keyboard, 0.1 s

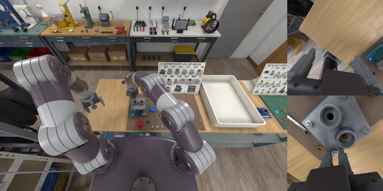R -85 729 486, 0 100 0, -47 0 -88, 18. L -329 646 349, 0 100 1, 87 0 49, 94. Base. Head 0 55. Camera 861, 0 82 57, 100 0 0

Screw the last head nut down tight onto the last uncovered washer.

R> q3 z9
